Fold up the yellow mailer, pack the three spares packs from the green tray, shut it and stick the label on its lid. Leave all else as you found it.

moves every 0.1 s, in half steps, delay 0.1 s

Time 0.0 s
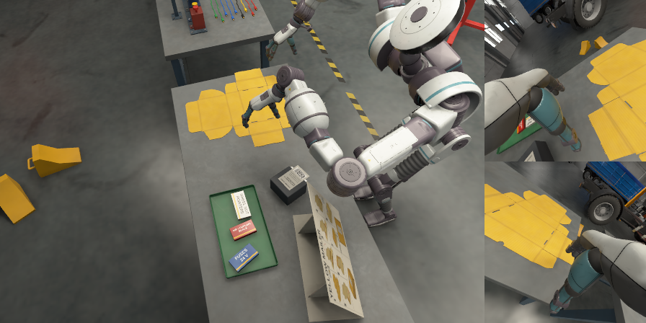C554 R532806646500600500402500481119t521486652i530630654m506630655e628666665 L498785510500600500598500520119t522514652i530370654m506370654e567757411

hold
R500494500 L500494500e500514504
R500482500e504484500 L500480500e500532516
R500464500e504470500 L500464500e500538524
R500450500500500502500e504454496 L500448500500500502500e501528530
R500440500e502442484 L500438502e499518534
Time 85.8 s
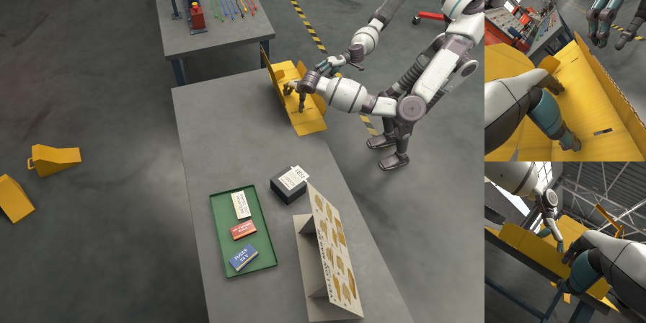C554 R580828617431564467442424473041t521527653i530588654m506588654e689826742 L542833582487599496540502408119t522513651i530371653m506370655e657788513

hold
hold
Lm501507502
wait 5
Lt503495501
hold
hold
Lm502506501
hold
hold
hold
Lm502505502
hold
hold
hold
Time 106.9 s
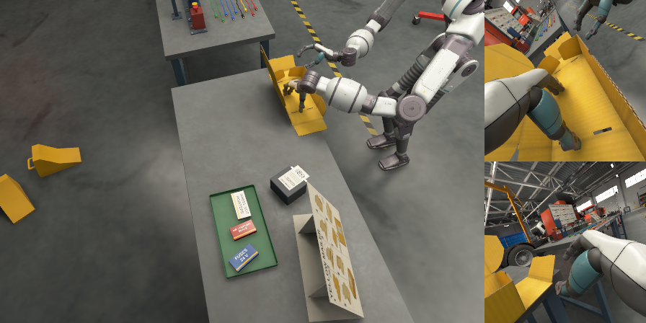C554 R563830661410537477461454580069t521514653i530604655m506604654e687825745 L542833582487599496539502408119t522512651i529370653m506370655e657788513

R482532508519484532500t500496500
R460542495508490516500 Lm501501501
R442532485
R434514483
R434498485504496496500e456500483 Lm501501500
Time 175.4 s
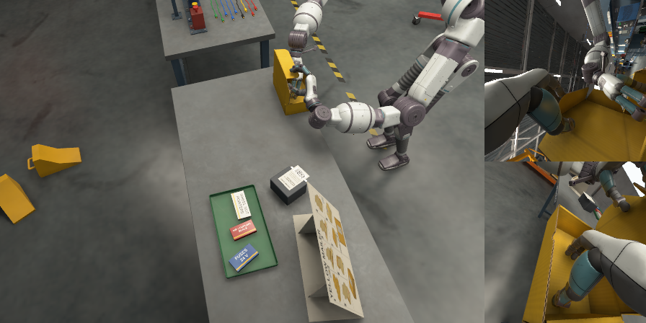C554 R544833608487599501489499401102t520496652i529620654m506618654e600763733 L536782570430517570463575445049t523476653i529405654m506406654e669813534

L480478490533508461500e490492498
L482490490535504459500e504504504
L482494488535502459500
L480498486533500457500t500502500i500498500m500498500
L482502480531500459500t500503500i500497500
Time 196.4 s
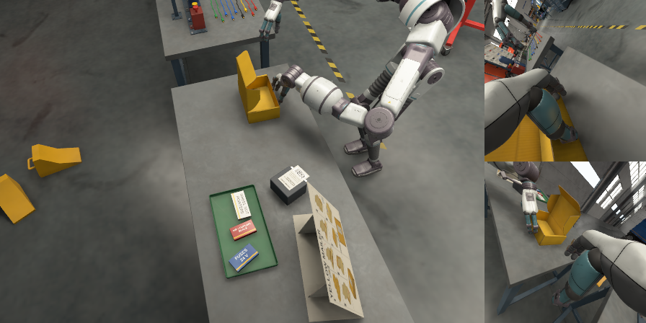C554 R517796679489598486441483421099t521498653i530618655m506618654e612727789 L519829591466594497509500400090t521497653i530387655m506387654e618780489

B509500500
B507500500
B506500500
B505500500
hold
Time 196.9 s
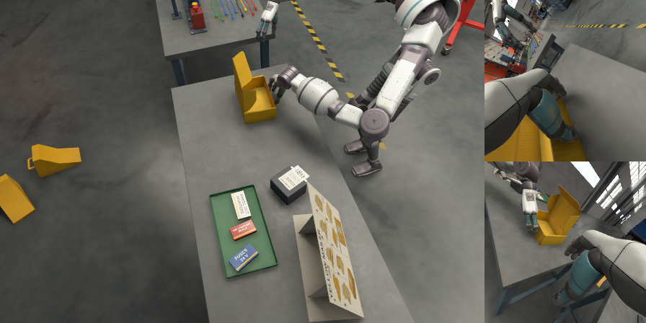C554 R513797679489598486441483421099t521498653i530618655m506618654e608727788 L515829590466594497509500400090t521497653i530387655m506387654e613780488

hold
B501500500
B504500500
B506500500
B508500500
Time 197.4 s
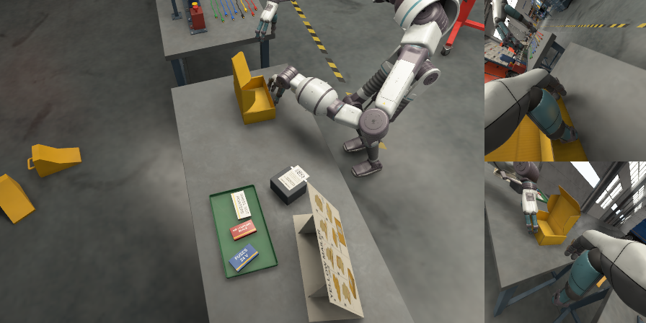C554 R512796678489598486441482421099t521498653i530618655m506618654e607727788 L514828590466594497509500400090t521497653i530387655m506387654e612780488

B509500500
B510500500
B510500500
B510500500
B508500500
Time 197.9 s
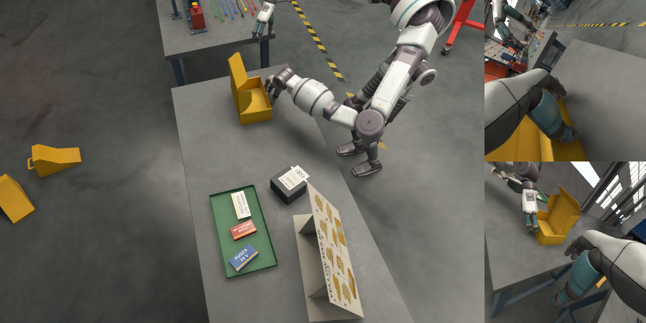C554 R507796677489598486441483421099t521498653i530618655m506618654e602727787 L509829589466594497509500400090t521497653i530387655m506387654e608780487

B506500500
hold
B501500500
hold
hold
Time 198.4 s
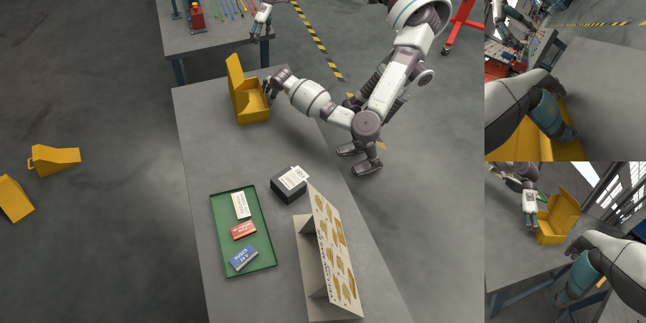C554 R504797677489598486441483421099t521498653i530618655m506618654e600727786 L507829588466594497509500400090t521497653i530387655m506387654e605780486

hold
L516476500
L530448499
L534410489
L529392475
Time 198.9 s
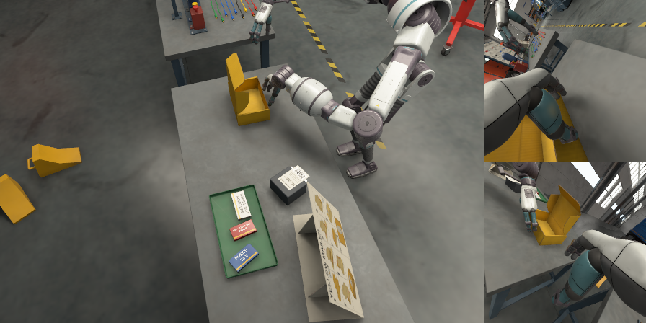C554 R504797677489598486441483421099t521498653i530618655m506618654e600727786 L511822588466594497509500400090t521497653i530387655m506387654e607776483

L523392448504492498500
L521408424506482494500
L520424404510474492500e563448439
L522430394512470492500
L522434388512468492500
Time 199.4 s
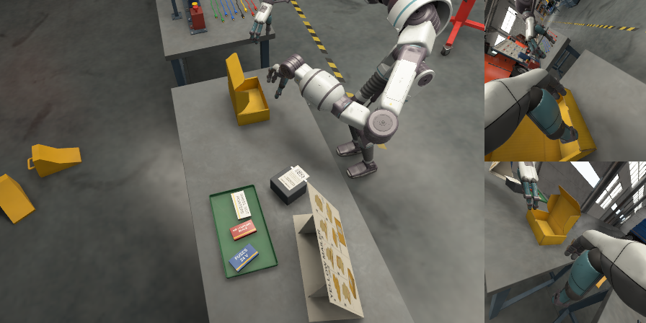C554 R504797677489598486441482421099t521498653i530618655m506618654e600727786 L516799574468595497519503402090t521497653i530387655m506387654e615766473

L522432390510470492500
L520434390510470492500
L520434390512468492500
L522434390512468492500e585440462
L522434390510468494500e581436468
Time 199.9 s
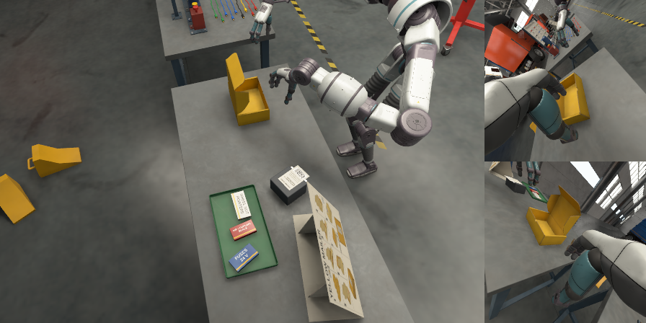C554 R504797677489598486441482421099t521498653i530618655m506618654e600727786 L522782546474597499546511412090t521497653i530387655m506387654e636753460

L522434390510470494500
L522436390510470492500
L522434390512470492500
L522434390512468492500
L522434390510468494500
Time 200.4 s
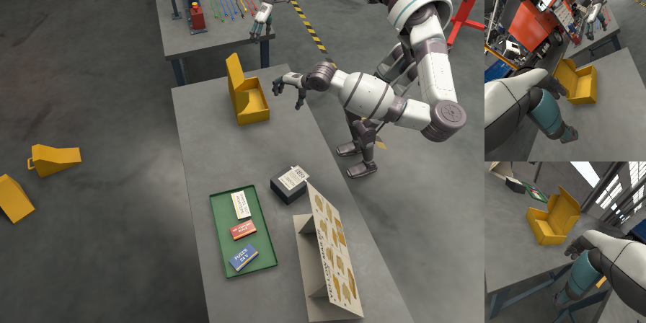C554 R504796677489598486441482421099t521498653i530618655m506618654e600727786 L528765518480598503568516429090t521497653i530387655m506387654e656739453

L522434388510468494500
L522434390510470492500
L520438396510472492500
L513460434506480496500
L505484474
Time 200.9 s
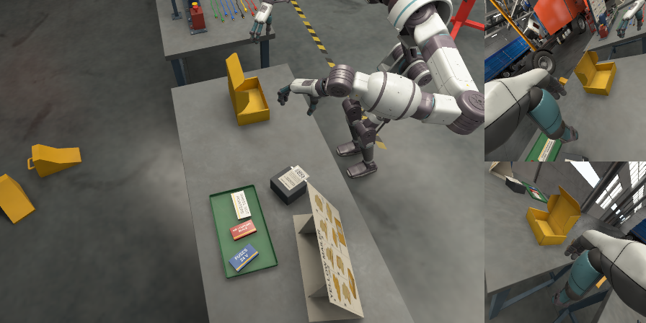C554 R504796677489598486441482421099t521498653i530618655m506618654e600727786 L534749491484598508586518452090t521497653i530387655m506387654e671727452

hold
L498502502
hold
hold
hold
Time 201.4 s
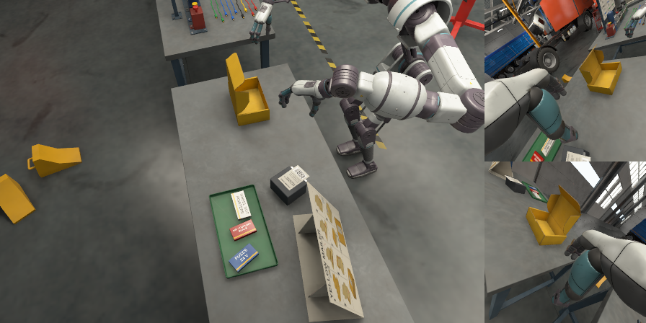C554 R504797677489598486441483421099t521498653i530618655m506618654e600727786 L535747487484598508588518455090t521497653i530387655m506387654e672726452

B500502500
B501504500
B501506500
B501508500
B502511500
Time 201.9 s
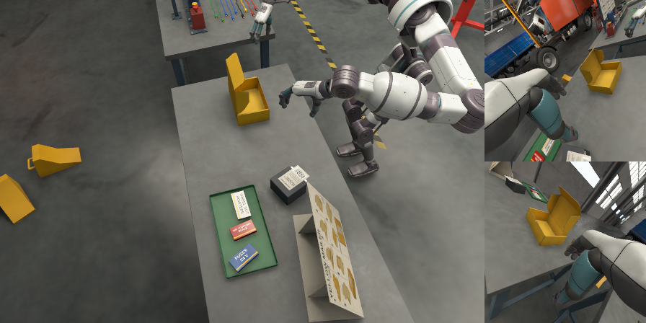C554 R504797675489598486441482421099t521498653i530618655m506618654e600727785 L535746486484598508588518455090t521497653i530387655m506387654e672726450

B502513500
B502515500
B503517500
B503519500
B503521500
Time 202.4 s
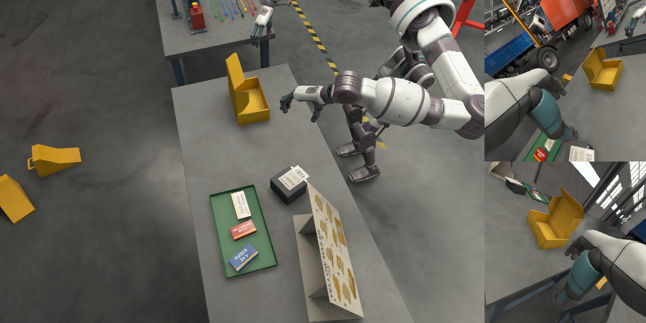C554 R505797668489598486441482421099t521498653i530618655m506618654e600727778 L535747479484598508588518455090t521497653i530387655m506387654e673726443

B504523500
B504525500
B504527500
B505528500
B505530500
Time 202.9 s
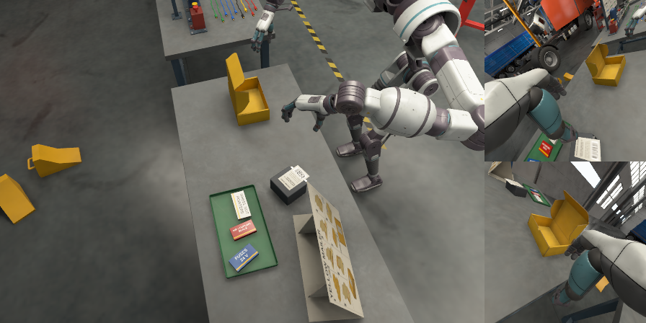C554 R506797656489598486441483421099t521498653i530618655m506618654e601727766 L536747467484598508588518455090t521497653i530387655m506387654e674726431

B505531500
B505533500
B506534500
B506536500
B506537500
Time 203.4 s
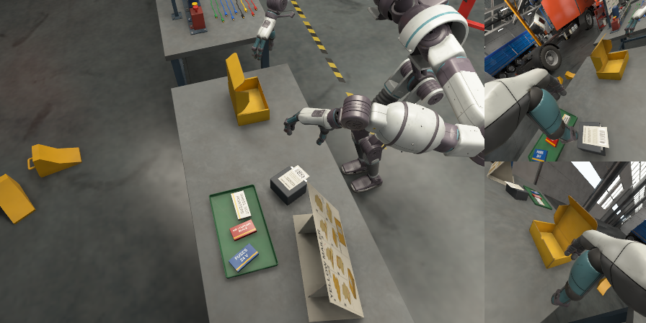C554 R507796640489598486441482421099t521498653i530618655m506618654e602727750 L537747451484598508588518455090t521497653i530387655m506387654e675726415

B506538500
B506539500
B506540500
B507541500
B507541500
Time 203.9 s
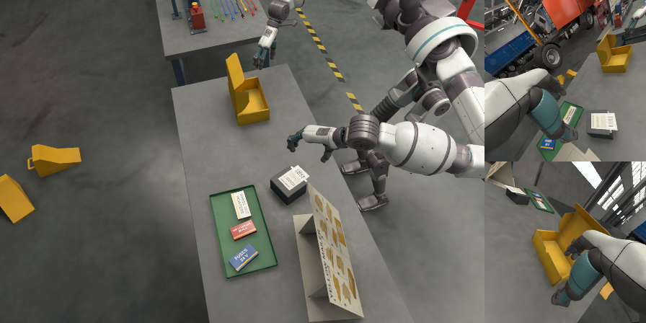C554 R508797620489598486441483421099t521498653i530618655m506618654e603727730 L538747431484598508588518455090t521497653i530387655m506387654e676726395

B507542500
B507543500
B507543500
B507543500
B507543500
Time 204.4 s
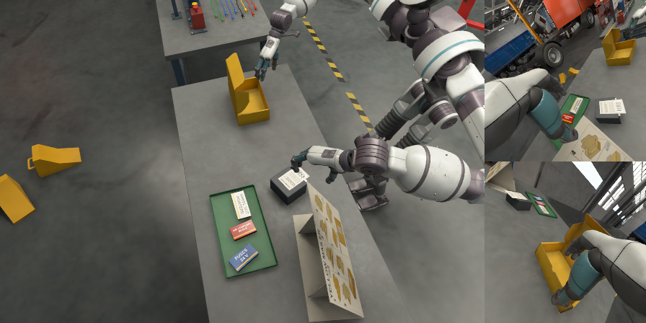C554 R509797598489598486441483421099t521498653i530618655m506618654e605727708 L540747409484598508588518455090t521497653i530387655m506387654e677726373

B507544500
B507544500
B507543500
B507543500
B507543500
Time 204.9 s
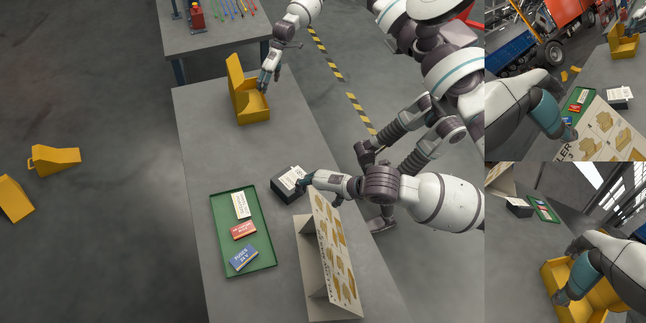C554 R511796576489598486441483421099t521498653i530618655m506618654e606727686 L541747386484598508588518455090t521497653i530387655m506387654e679726351

B507542500
B507541500
B506540500
B506540500
B506539500
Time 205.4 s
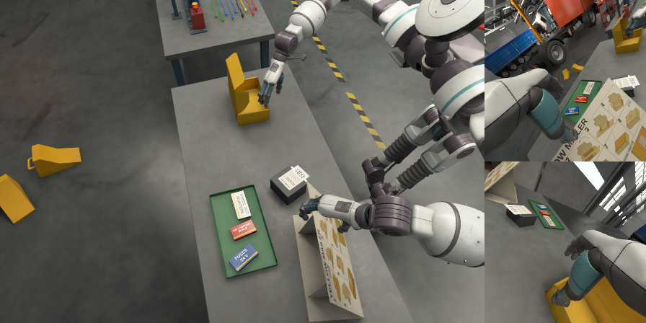C554 R512797554489598486441483421099t521498653i530618655m506618654e607727664 L542747365484598508588518455090t521497653i530387655m506387654e680726329

B506538500
B506537500
B506536500
B506534500
B505532500
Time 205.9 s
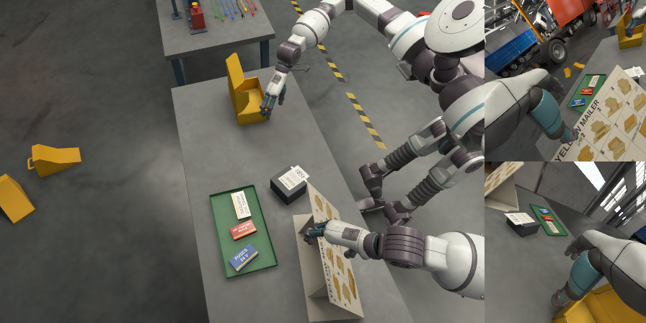C554 R513796535489598486441483421099t521498653i530618655m506618654e609727645 L544747345484598508588518455090t521497653i530387655m506387654e681726310

B505531500
B505530500
B505528500
B504526500
B504525500
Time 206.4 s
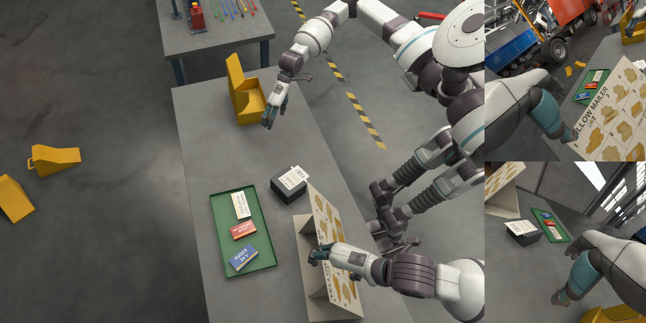C554 R514796519489598486441483421099t521498653i530618655m506618654e610727629 L545747330484598508588518455090t521497653i530387655m506387654e682726294

B504523500
B503521500
B503518500
B503516500
B502514500
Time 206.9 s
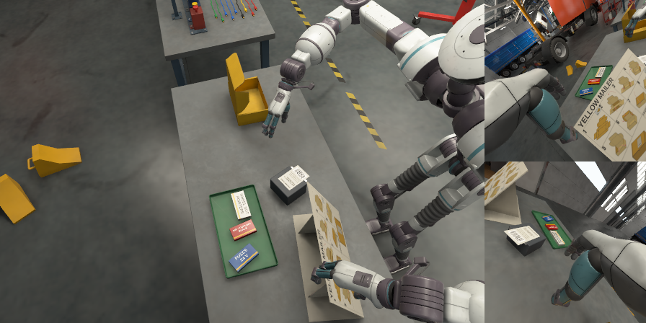C554 R515796507489598486441483421099t521498653i530618655m506618654e610727617 L545747318484598508588518455090t521497653i530387655m506387654e683726282

B502513500
B502511500
B501508500
B501506500
hold
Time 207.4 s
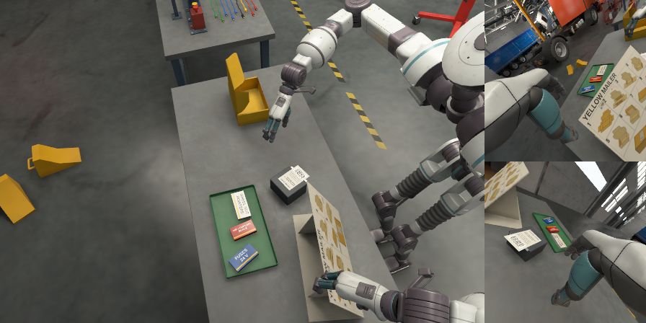C554 R515796501489598486441483421099t521498653i530618655m506618654e611727611 L546747312484598508588518455090t521497653i530387655m506387654e683726276

B500502500
hold
hold
hold
hold
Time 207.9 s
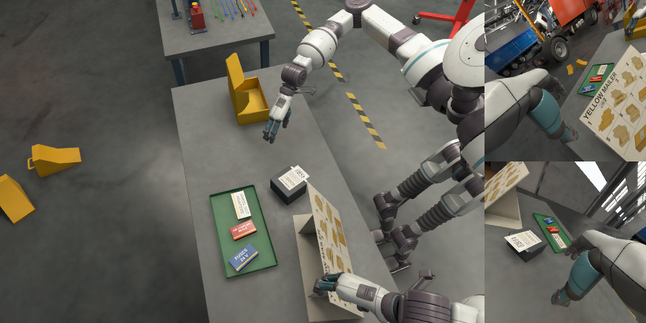C554 R516796500489598486441483421099t521498653i530618655m506618654e611727610 L546747311484598508588518455090t521497653i530387655m506387654e684726275

hold
R471506455502512498500t500505500i500497500m500496500
R444512409504524494500t500506500i500494500m500495500
R426516379504530492500t500506500i500496500m500495500
R422516378504530494500t500506500i500496500m500495500
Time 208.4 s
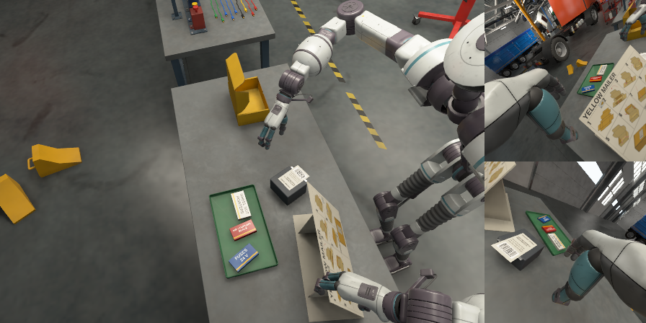C554 R509798490491599489433486428090t522503653i530613655m506614654e602732606 L547746311484598508588518455090t521497653i530387655m506387654e684726275

R426514381504530496500i500496500m500495500
R430512383504530496500i500496500e384558396
R430512383504530496500t500506500e388550386
R428512381506530496500t499500500
R428516379506530496500t500499500
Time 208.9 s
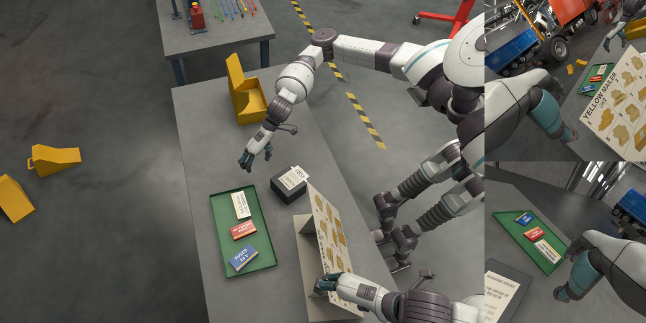C554 R490802461495600494416493447078t522510653i530609655m506609654e572748582 L546746311484598508588517455090t521497653i530387655m506387654e683726275

R428516381506530496500
R434520391504530496500
R442526403504528498500e440522377
R457542429504522498500
R473552453504518500500
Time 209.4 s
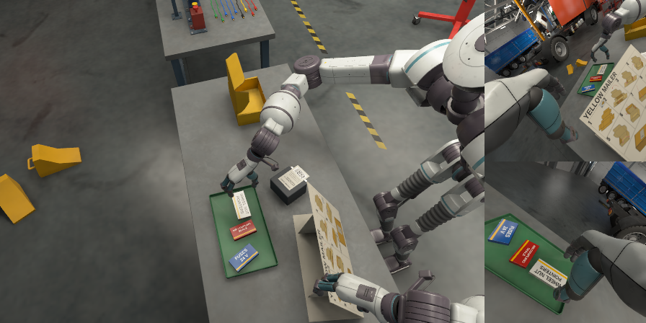C554 R473808434500600499405499469080t522508653i530609655m506609654e551758549 L546747311484598508588517455090t521497653i530387655m506387654e683726275

R488544478502512500500
hold
hold
hold
hold
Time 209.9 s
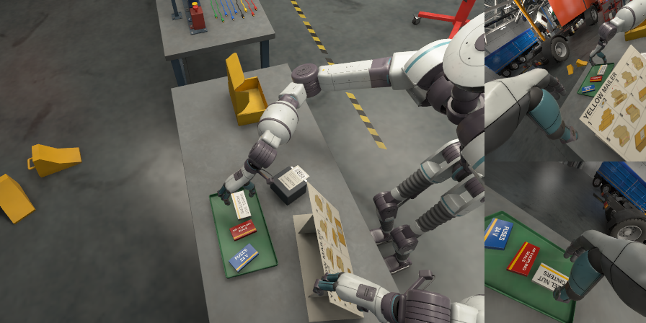C554 R471814430500600500403500476080t522508653i530609655m506609654e549761540 L546747311484598508588518455090t521497653i530387655m506387654e684726275

hold
R500520500500498500500i500499500m500499500
R502540504
R506552506500498500500
R504548504500498500500e508514504
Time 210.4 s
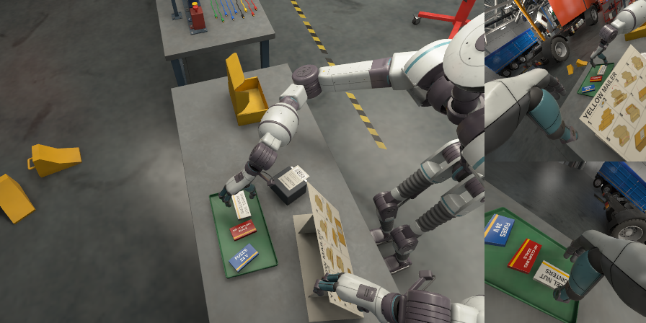C554 R471820431500600500403500475079t522508653i530608655m506608655e550763540 L546747311484598508588518455090t521497653i530387655m506387654e684726275

R502542502
R500540502
R502538500
R500534500
R500522500
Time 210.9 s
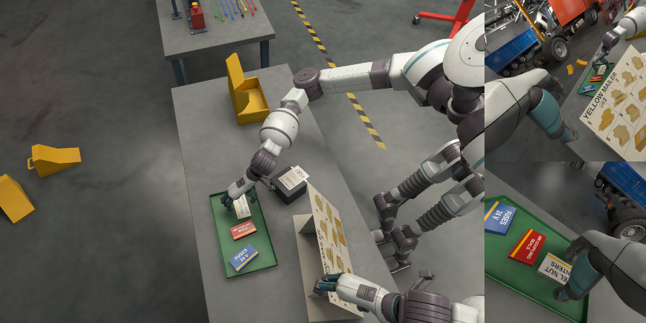C554 R472830431500600500403500474079t522508653i530608655m506608655e551767540 L546747311484598508588518455090t521497653i530387655m506387654e684726275

R500510500
hold
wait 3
Rt500504500i500497500m500497500
Rt500506500i500496500m500495500
Rt500506500i500496500m500495500
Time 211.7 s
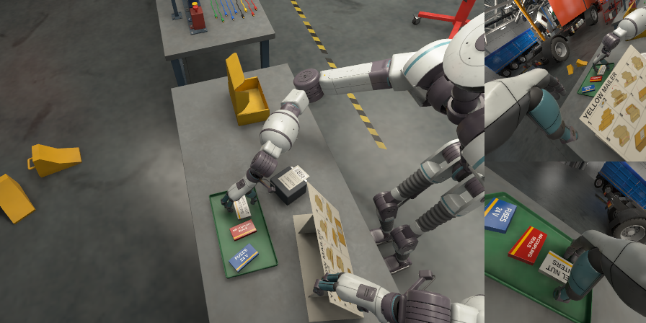C554 R472832431500600500403500474078t522509653i530607655m506607654e552768539 L546747311484598508588518455090t521497653i530387655m506387654e684726275

Rt500505500i500496500m500495500
Rt500504500i500496500m500495500
Rt500504500i500495500m500495500
Rt500504500i500495500m500495500
Rt500504500i500495500m500495500
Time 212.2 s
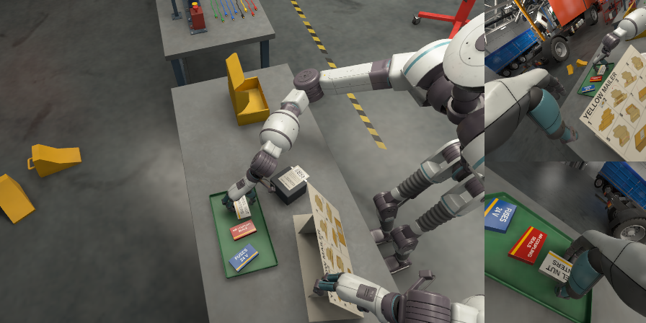C554 R472832431500600500403500474062t522517653i530600655m506599655e552768539 L546747311484598508588518455090t521497653i530387655m506387654e684726275

Rt500504500i500495500m500495500
Rt499499500i500495500m500499500
Rt499500500i500499500
Rt500513499i500493499m500496499
Rt502528495i500485497m500491498
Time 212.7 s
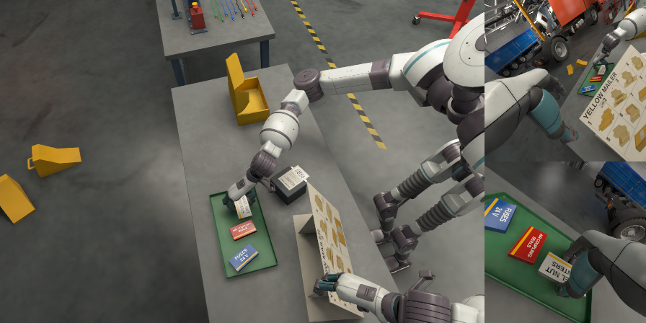C554 R472832431500600500403500474056t521518653i530594655m506595655e552768539 L546747311484598508588518455090t521497653i530387655m506387654e684726275

Rt503536492i499478495m500488497
Rm500488497
Rt503535491i500476494m500485496
hold
hold
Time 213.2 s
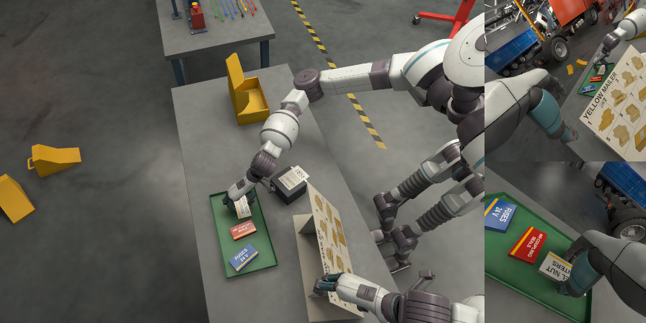C554 R472832431500600500403500474051t521522653i530593654m506594654e552768539 L546747311484598508588518455090t521497653i530387655m506387654e684726275

hold
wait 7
R500486500
R500460500
R500432504500498500500e490468514
R502414512500496500500e490456522
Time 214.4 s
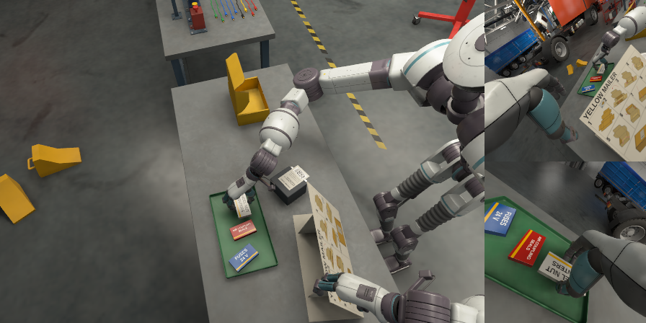C554 R472825431500600500404500474051t522522653i530593654m506593654e551766540 L546747311484598508588518455090t521497653i530387655m506387654e684726275

R505406526500494500500e495452538
R511404546500492500500e507452554
R519426574500490500500e523460574
R522458604500490500500e542468597
R528490627500492498500e558476611
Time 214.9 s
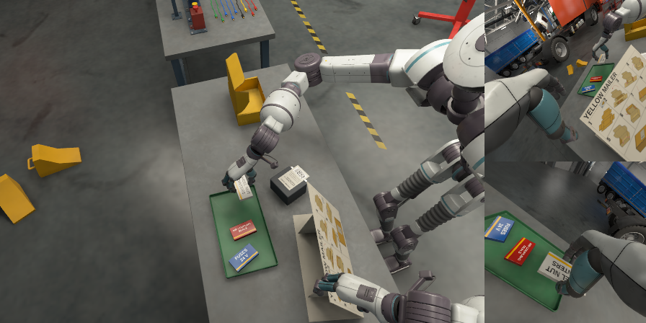C554 R475806442499600500405499468051t522522653i530593654m506593654e552756551 L546747311484598508588518455090t521497653i530387655m506387654e684726275

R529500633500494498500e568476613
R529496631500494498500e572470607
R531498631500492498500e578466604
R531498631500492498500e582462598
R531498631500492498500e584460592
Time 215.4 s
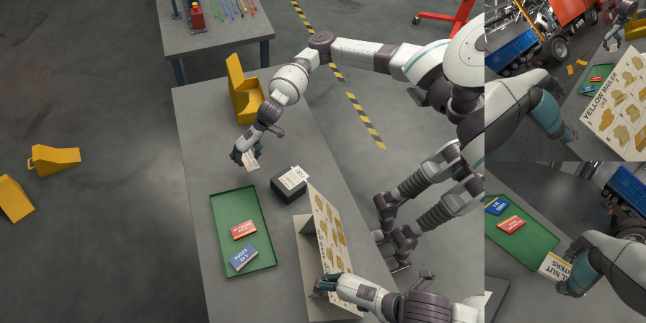C554 R483805478499600500408499461051t522522653i530593654m506593654e573747583 L546747311484598508588518455090t521497653i530387655m506387654e684726275

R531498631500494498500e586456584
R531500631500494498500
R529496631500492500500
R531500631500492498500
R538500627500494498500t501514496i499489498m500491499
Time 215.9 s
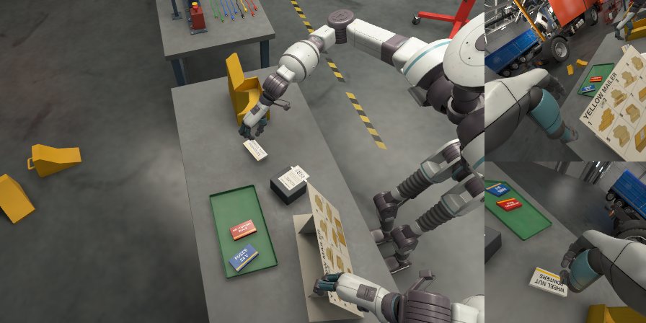C554 R491804508499600500410499455003t524552646i530572649m506580651e592738599 L546747311484598508588518455090t521497653i530387655m506387654e684726275

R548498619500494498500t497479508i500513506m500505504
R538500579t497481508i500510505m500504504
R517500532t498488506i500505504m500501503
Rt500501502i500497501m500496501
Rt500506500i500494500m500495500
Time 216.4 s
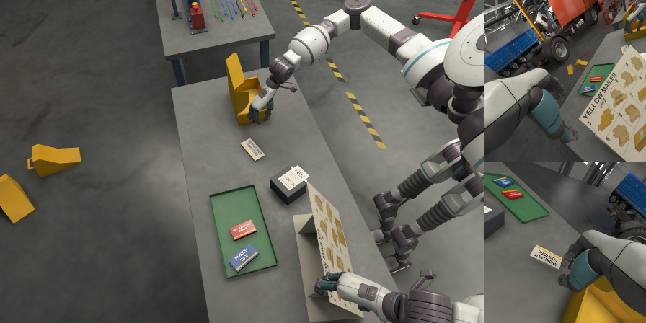C554 R499804528500600500412500453019t521539653i529578655m506579655e609728609 L546746311484598508588518455090t521497653i530387655m506387654e684726275

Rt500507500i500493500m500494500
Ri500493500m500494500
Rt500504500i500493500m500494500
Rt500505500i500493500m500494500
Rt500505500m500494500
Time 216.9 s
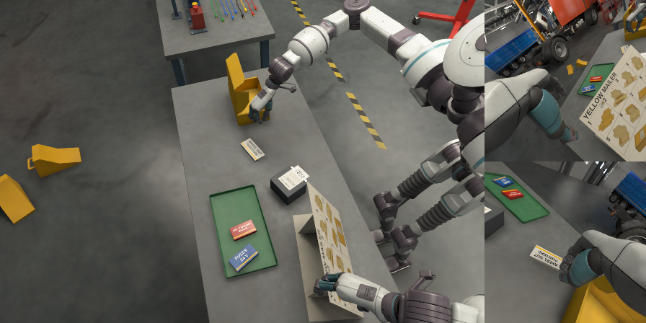C554 R499804528500600500412500453003t521547653i530569655m506571655e609729609 L546746311484598508588518455090t521497653i530387655m506387654e684726275

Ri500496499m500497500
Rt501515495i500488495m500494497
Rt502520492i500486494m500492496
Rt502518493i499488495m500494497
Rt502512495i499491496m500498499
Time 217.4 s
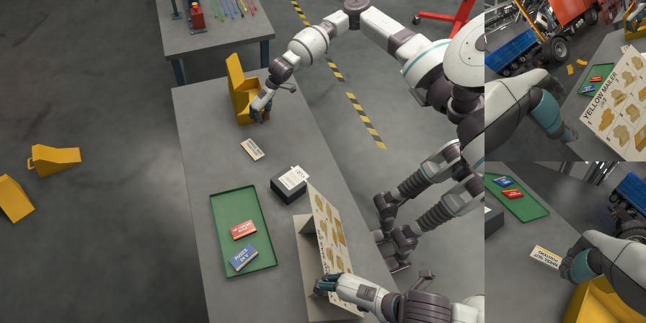C554 R499804527500600500412500453000t521553652i531564655m506563653e609729609 L546747311484598508588518455090t521497653i530387655m506387654e684726275

R496502494t501506497i499496498m500503501
R488506482500498500500t500485501i501516502m500515503
R483508472500496500500t500463502i501533502m499538503
R481510468500496500500t501458502i501535501m500539501
R481508468t500469500i499523499
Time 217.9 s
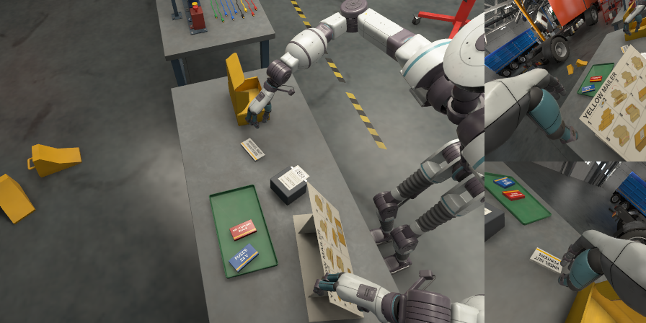C554 R496805524500600500413500451039t521529654i531588657m505589656e606731608 L546747311484598508588518455090t521497653i530387655m506387654e684726275

R483508470500498500500i499515498m501512498
R483508470500496502500
R483510470500496502500
R483510468500496500500t501500499i500500499
R481508470t501501500
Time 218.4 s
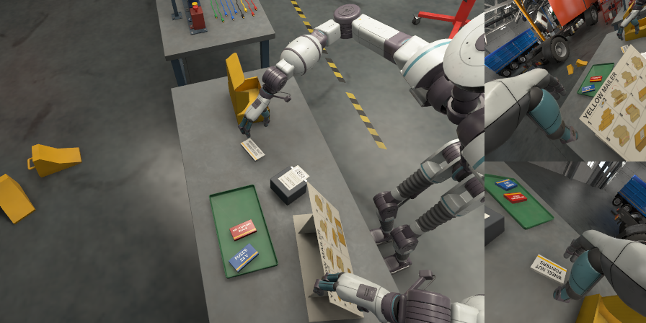C554 R492808516500600500414500449081t521507654i530609655m506608654e599736604 L546747311484598508588518455090t521497653i530387655m506387654e684726275

R481508468500496500500
R483508470
R485514474500496502500
R488520482
R494528488
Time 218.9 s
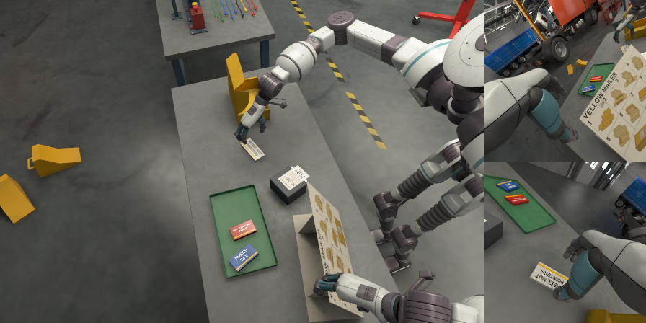C554 R487811508500600500416500446080t521508654i530608654m506609654e591741599 L546747311484598508588518455090t521497653i530387655m506387654e684726275

R498532496
R500536500
R500538500500500500500
R500530500
R500516498
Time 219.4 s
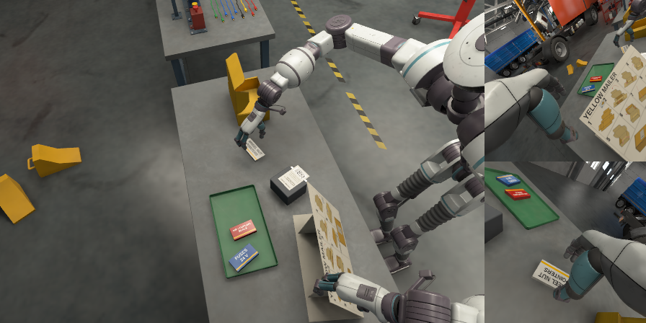C554 R487819507500600500416500446080t521508654i530608654m506609654e591744598 L546747311484598508588518455090t521497653i530387655m506387654e684726275

hold
hold
hold
hold
R500512502
R502524502500502500500
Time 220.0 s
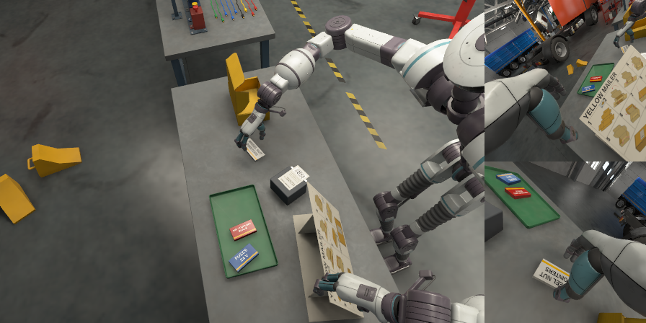C554 R487820507500600500416500446080t521508654i530608654m506609654e591744597 L546747311484598508588518455090t521497653i530387655m506387654e684726275

R502532502e498504498
R502532502500502500500e498504498
R500530500e496506496 L500500500
R500532500
R500530500
